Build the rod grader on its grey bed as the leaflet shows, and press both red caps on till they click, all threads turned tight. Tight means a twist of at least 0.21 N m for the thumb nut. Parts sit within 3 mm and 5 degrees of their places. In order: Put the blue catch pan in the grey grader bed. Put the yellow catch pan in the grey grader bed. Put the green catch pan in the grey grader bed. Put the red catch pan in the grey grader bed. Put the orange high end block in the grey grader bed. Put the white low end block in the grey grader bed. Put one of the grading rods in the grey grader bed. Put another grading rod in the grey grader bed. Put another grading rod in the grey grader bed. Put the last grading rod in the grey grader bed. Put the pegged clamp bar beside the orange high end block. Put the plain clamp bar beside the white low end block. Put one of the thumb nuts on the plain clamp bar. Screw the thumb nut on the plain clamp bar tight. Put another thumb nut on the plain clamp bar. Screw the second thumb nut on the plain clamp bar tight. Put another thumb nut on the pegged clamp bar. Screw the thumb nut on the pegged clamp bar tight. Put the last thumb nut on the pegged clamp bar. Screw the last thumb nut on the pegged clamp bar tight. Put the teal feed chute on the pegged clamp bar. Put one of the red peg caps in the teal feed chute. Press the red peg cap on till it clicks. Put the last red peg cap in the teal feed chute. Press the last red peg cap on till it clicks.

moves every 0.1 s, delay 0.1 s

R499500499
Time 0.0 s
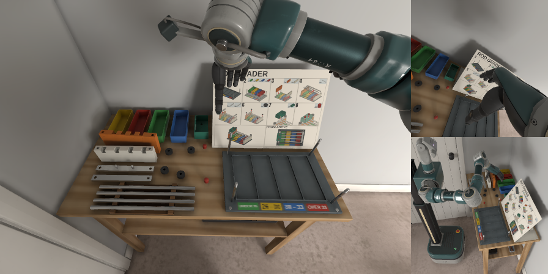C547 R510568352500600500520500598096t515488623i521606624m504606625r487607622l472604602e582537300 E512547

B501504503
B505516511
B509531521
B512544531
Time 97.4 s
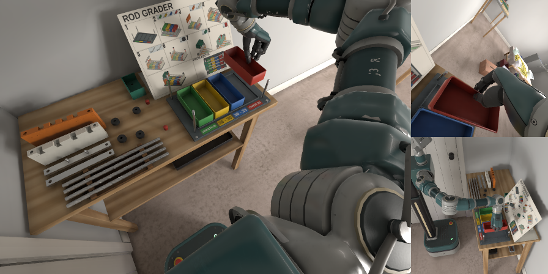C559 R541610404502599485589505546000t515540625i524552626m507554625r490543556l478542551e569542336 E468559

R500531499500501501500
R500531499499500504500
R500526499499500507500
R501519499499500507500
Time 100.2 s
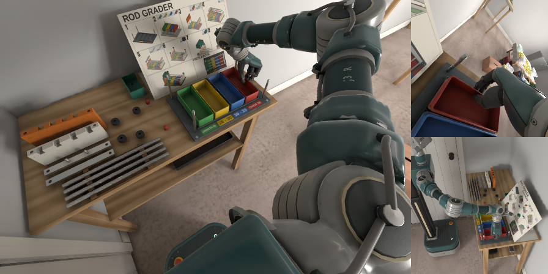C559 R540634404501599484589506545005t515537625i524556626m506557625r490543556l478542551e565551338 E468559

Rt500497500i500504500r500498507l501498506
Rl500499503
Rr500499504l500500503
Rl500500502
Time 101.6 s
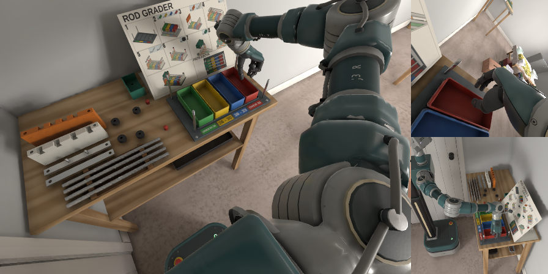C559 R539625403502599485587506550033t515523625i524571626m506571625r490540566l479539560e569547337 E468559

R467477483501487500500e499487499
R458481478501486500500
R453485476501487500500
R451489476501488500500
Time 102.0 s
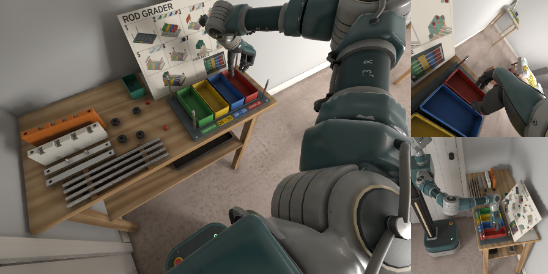C559 R524616396505599488575505566036t515521625i524572626m506573625r490540566l479539560e567543337 E468559

R451492476501488501500
R451494476501488501500
R451495476501488501500
R450496476501488501500e472493507
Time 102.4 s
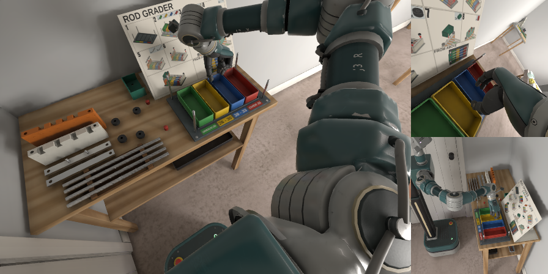C559 R506614387506599490564504577036t515521625i524572626m506573625r490540566l479539560e560541339 E468559

R450495476500488501500e470491506
R451495476501488501500
R451496476501488501500
R451497477501487501500
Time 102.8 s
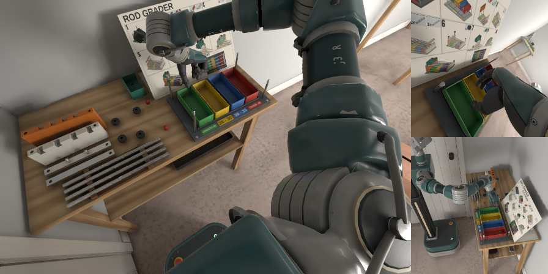C559 R484612378506600493549503587036t515521625i524572626m506573625r490540566l479539560e547538342 E468559

R450496477501486501500
R450496477501486501500
R450497478501486502500
R450497479501486502500
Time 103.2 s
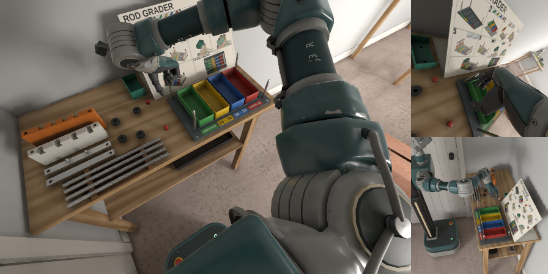C559 R463610368507600495530502595036t515521625i524572626m506573625r490540566l479539560e532537343 E468559

R450497479501486502500
R449498480501486502500
R449499480500486501500e463500492
R449499480500486502500
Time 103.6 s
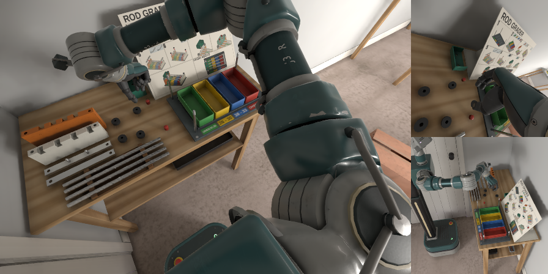C559 R441610360505600498510502600036t515521625i524572626m506573625r490540566l479539560e516537342 E468559

R449498481501486502500
R449499482501486502500
R449499482501486502500
R449500482501486502500
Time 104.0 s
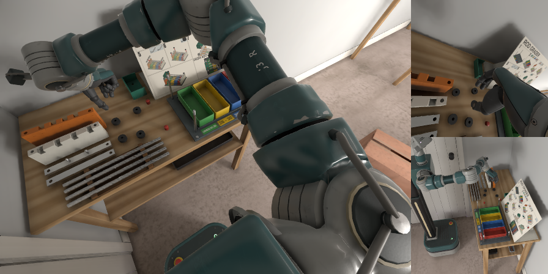C559 R416609351503600499486501599036t515521625i524572626m506573625r490540566l479539560e497539335 E468559

R449500482501487502500
R449501483500487502500
R451502483500486502500e470519482
R458503486501487502500e476525485
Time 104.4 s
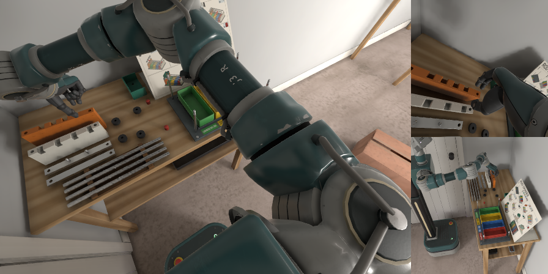C559 R394610344502600500466501594036t515521625i524572626m506573625r490540566l479539560e482544327 E468559

R469506489501490502500e481526488
R481507494500493502500e489521493
R492507497500496501500e495516499
R499505499e500511500
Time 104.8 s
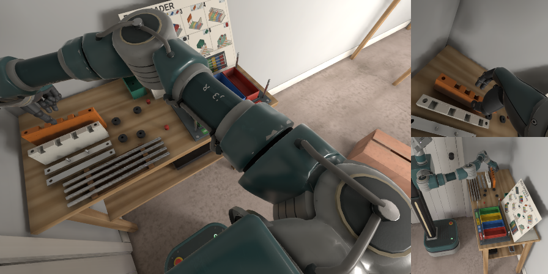C559 R382612340500600500454500589036t515521625i524572626m506573625r490540566l479539560e478551324 E468559

hold
R501500500500500501500
hold
hold
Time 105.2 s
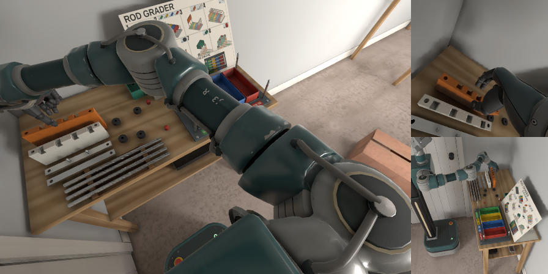C559 R382614340500600500453500588036t515521625i524572626m506573625r490540566l479539560e478554324 E468559

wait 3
R500500499
hold
hold
R501500499
hold
hold
R501504499
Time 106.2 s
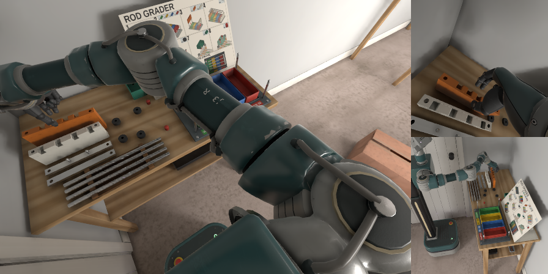C559 R382614340499600500453500588036t515521625i524572626m506573625r490540566l479539560e478554324 E468559

R502510499e500511500
R502518499e501521500
R501523499e499526498
R500520499e499522497
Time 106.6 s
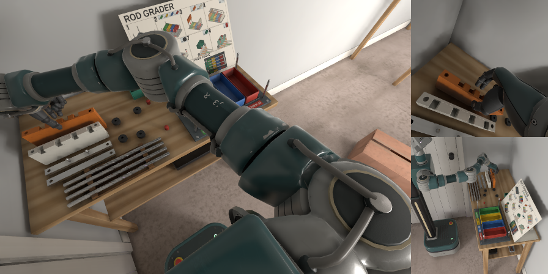C559 R382619340500600500453500588036t515521625i524572626m506573625r490540566l479539560e478558325 E468559

R500513498e499516497
R500506498
hold
R501500499
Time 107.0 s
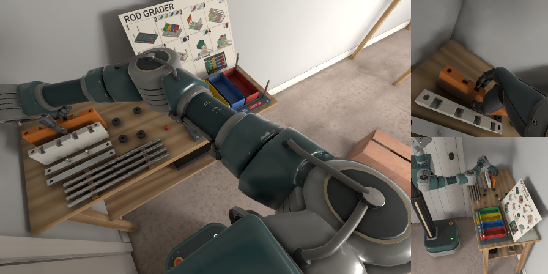C559 R382625340500600500453500588036t515521625i524572626m506573625r490540566l479539560e478566324 E468559

Rt500505500i500496500m500497500
Rt500507500i500491500m500492500
Rt500507500i500488500m500488500
Rt500506500i499494500m500495500
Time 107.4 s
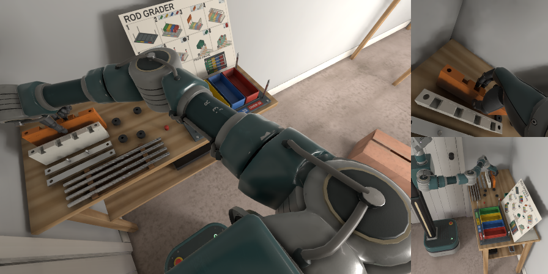C559 R382625340499600500453500588026t515526625i524567626m506568625r490540566l479539560e478566324 E468559

Rt500505500m500495500
Rt501506498i499496499m500498499
Rt502517494i499489496m499491496r500501498l500500498
Rt503526489i498484494m499486493r500500497l501500497
Rt503525491i498485495m499487495
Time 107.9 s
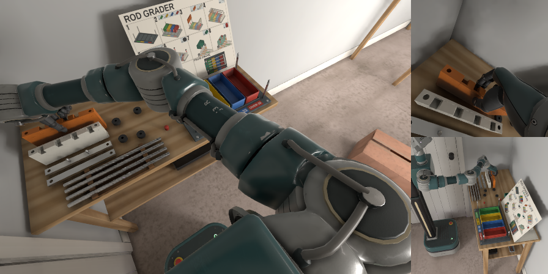C559 R382625340500600500453500588017t515530624i524562625m506562625r490540565l479539559e478566324 E468559

Rt503527490i497485495m499487495r500500497l501501497
Rt503528489i497484494m499487494r500500497
Rt503527489i497485494l500500498
Rt503525491i498486495m500489495r499500497l500500498
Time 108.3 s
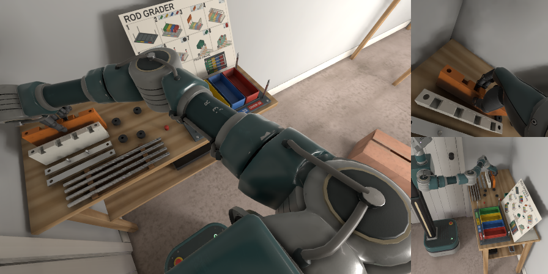C559 R382625340499600500453500588016t515530624i523561625m505561625r491540561l479540555e478566324 E468559

R500498499t502522492i498488496m500490496l500500498
R500494499t502521493i499488496r500501497l500501498
R501489499t502520493i499489496m500491496l500501498
R502485501501502500500t502519494r500501498
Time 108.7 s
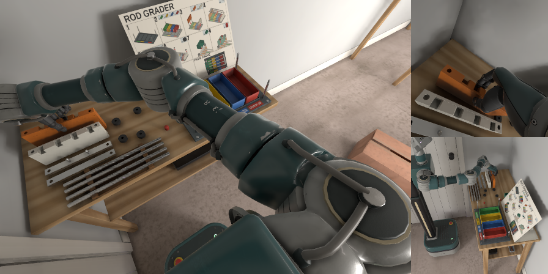C559 R382624340500600500453500588017t514530624i524562626m506562625r490541558l479540553e478565324 E468559

R505483504500505500500t502518494i498490497m500492496r499501499l500501498
R510479510500509500500t502517494r499501499
R517477517500512500500i498491497r500501499
R526476525500515500500i498490497r500502499
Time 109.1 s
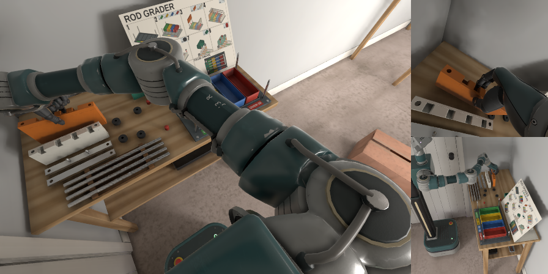C559 R387615344500600500464500593017t514530624i524561626m506562625r490542556l478542551e480560326 E468559

R532475530500517500500t502521493i498489496m500491496
R538476529500518500500t502523492i498488495m500490495
R541478525500518500500t502524491i498487495m499489495
R544480522500519500500t503524492
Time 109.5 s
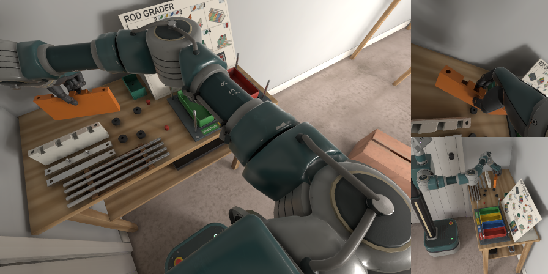C559 R400607355499600500486500599017t514530624i523561625m507562625r490543556l478542551e487556331 E468559

R547481519500519499500t503525491e527496515
R549483516500519499500m500488495
R550485514500519500500m500489495
R550486511500518500500
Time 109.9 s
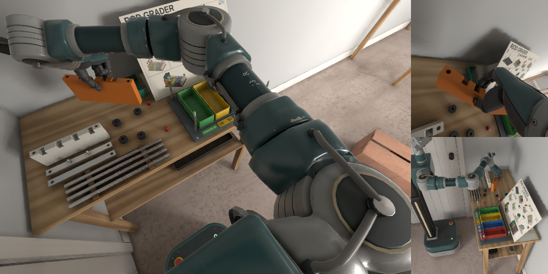C559 R420601364499600501515500599016t514530624i523561625m506561625r490543556l478542551e499554338 E468559

R550485509500518499500t503524492i498488496e532483509
R551485506499519499500e531470506
R552484503499519499500e532465503
R551484499500519499500t503522492i499488496m499490495e532464500
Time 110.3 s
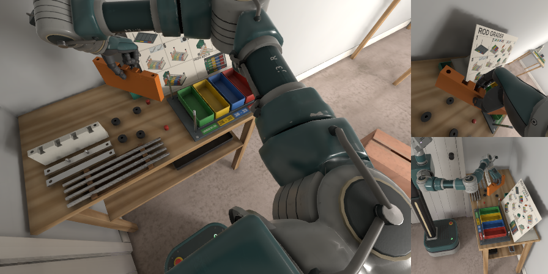C559 R442594368498600501541500591017t514530624i523561625m506562625r490543556l478542551e514546342 E468559

R551485496500519499500t503521493i499489496m499490496e532465497
R550485493499519500500t503520493m500491496e531465494
R548487491499519500500t503520494i498490497m500491496e529466491
R543490491499519499500e523470490
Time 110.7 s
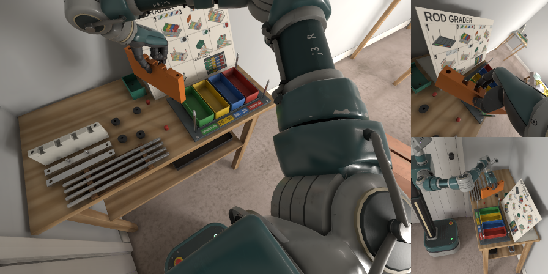C559 R466588366498600501568500574017t514530624i524561625m507562625r490543556l478542551e532527340 E468559

R535493492499518499500t502519494e516476490
R523498494500516499500e507482492
R513502496500513499500t502518494m499492496e501493497
R505504498500508499500t502517495i499491497e498500500
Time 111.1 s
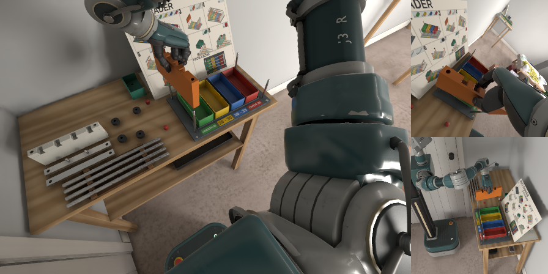C559 R477587364499600501582500558017t514530624i524561626m506562625r490543556l478542551e536520338 E468559

R502504499499504500500
R500502498i498490497
Rt502518494
hold
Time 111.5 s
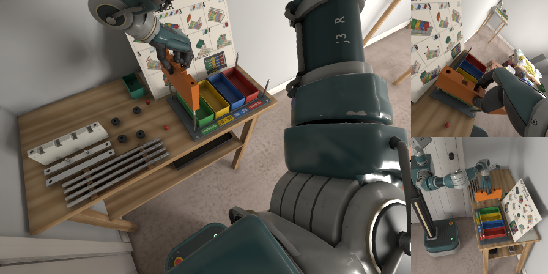C559 R478588364499600501585501553017t514530624i524561626m506562625r490543556l478542551e536520337 E468559

hold
hold
Rt502519494m500491497
Ri499489496
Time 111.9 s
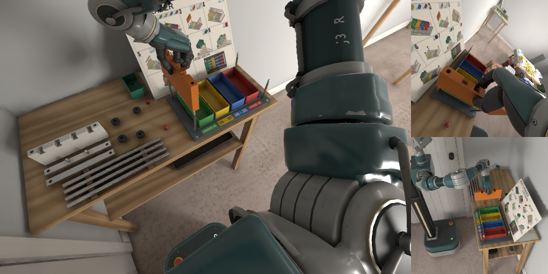C559 R478588364499600501585501553017t514530624i523561626m506562625r490543556l478542551e536520338 E468559

R500500499501500500500m500491496
R500503499
R499507499501500500500
R499510499501501500500t502518494i498491497m499492496
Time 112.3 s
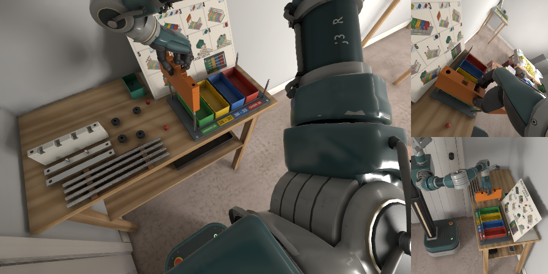C559 R478590364499600502585500553017t514530624i524561626m506562625r490543556l478542551e536521338 E468559

R500509499
R500506499501500500500
Rt503521493i498490496m500491496
Rt504524492i498488496m500489496
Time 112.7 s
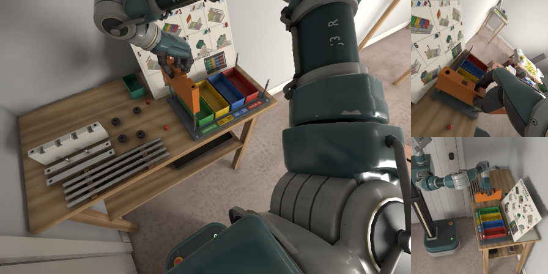C559 R478592365499600503585500553017t514530624i524561625m506561624r490543556l478542551e535522339 E468559

Rt504526490i498487495m500488495
Rt504528490i498486495
Rt504527490
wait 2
R501503499t504524492i498488496m499489496
R501501500
R500501501
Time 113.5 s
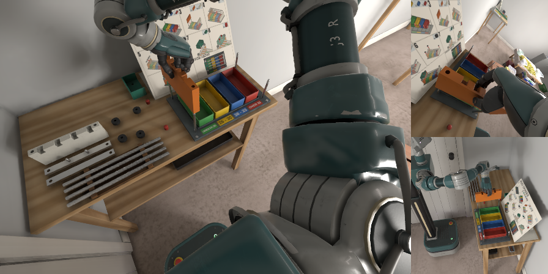C559 R478592365499600503585500553016t514530624i524561625m506562625r490543556l478542551e535522339 E468559

R498501501t504522493m499490496
R497501499t504521493i498489496
R497502496
R498502495t504520493m500491496
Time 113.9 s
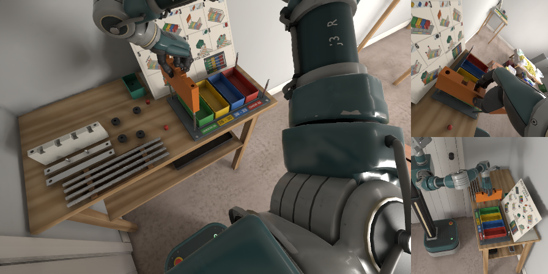C559 R477592365499600503585500552017t514530624i524561625m506562625r490543556l478542551e534522339 E468559

R500502494
R503502495t503521493
R505502497t503523492m499491496
R504502500t503524492m499490496
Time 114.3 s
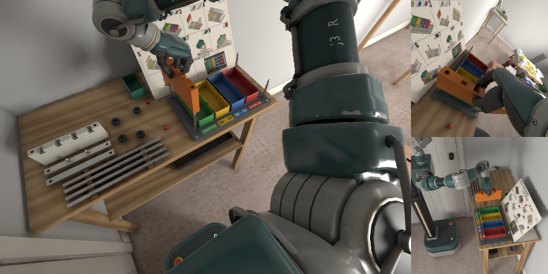C559 R478592364499600503585499553017t515529624i524561625m507561624r490543556l478542551e535522338 E468559

R502502501i498489496
R499502501
R498503500
R498504499
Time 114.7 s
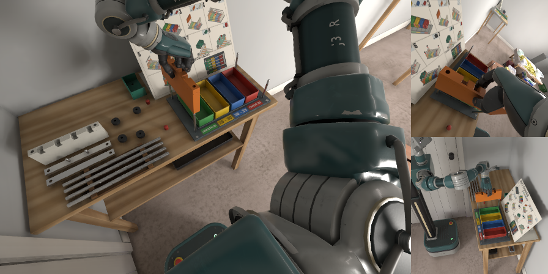C559 R478592365499600503585500553016t514530624i524561625m506561625r490543556l478542551e536522339 E468559

R499505498
hold
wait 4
R499501498
R499497498
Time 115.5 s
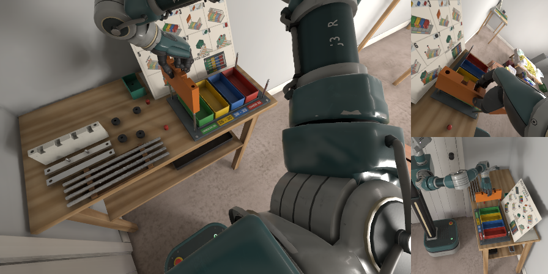C559 R478592365499600503585500552016t514530624i524561625m506561625r490543556l478542551e535522339 E468559

R500493499
R500491499
R500492498
R500495497t504522493
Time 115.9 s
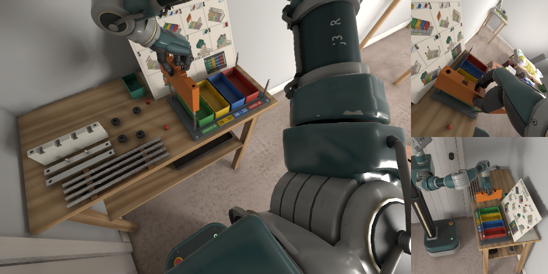C559 R478590365499600503585500553017t514530624i525561625m507562625r490543556l478542551e535521338 E468559

hold
hold
hold
Rt503521493m499491496
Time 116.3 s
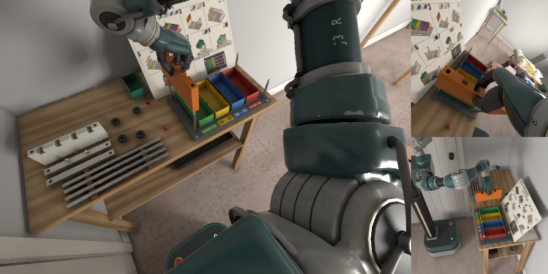C559 R478590365499600503585500553017t515530624i525561625m507561625r490543556l478542551e536521338 E468559

Rt503520493i497490496
R499498498
hold
Rt503522493i498488496
Rt503523492i499487496m500490496
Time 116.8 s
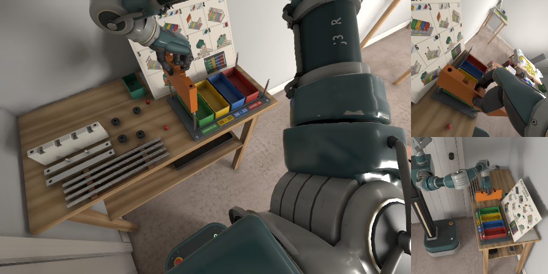C559 R478590364499600503585500553017t515530624i523562625m506561625r490543556l478542551e535521338 E468559

Rm500489495
hold
R500500499499499500500
R500502499t502521493i497488496m499490496
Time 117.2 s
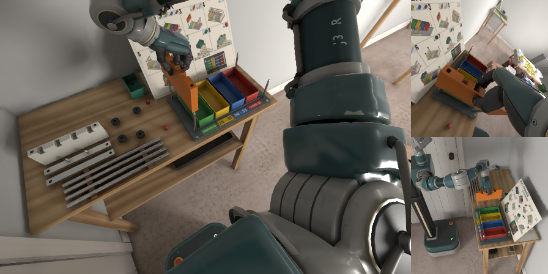C559 R478590364499600502585500553017t515530624i525561625m507562625r490543556l478542551e536521338 E468559

R500505499499499499500
R499507499499498498500t502520494i498489496m499491496
R499507499499498499500t502519494
R500505498
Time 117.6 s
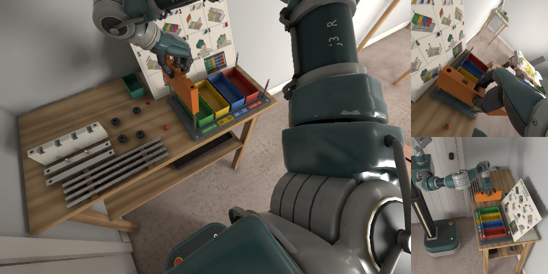C559 R478593365500600500584499555017t515530624i524561626m506561625r490543556l478542551e535522339 E468559

hold
Ri498490497m499492497
Rt501519494
hold
Rt501518494m500492496
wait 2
R499503498500501500500
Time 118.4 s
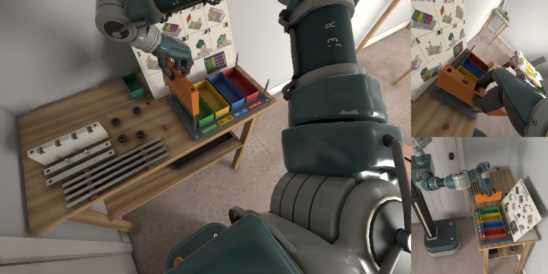C559 R478594365500600500584500555017t515530624i524561626m506561625r490543556l478542551e535523339 E468559

R500507498
R500509499
R500509499
hold
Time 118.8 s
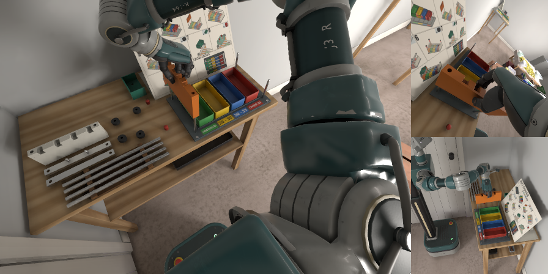C559 R478598365500600500584500554017t514529624i524561626m506561625r490543556l478542551e534525340 E468559

R499503500500500499500t502520493i498489496m499491496
Rt502522493
R499502500500500500500t503522493i498489496
Rt504524492i498488496m500490496
